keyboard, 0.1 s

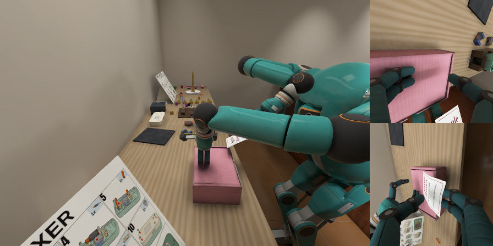R 246 296 585, -64 77 2, 77 64 -3, 27, tips 0 -22 145, 12 23 147, -12 21 146. L 62 373 559, 3 86 50, 7 -51 86, 60, tips 0 39 137, 12 -38 139, -12 -39 139. Base. Camera 479, -1 40 92, 100 3 0

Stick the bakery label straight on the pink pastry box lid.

L> z5 middle 0 1 1
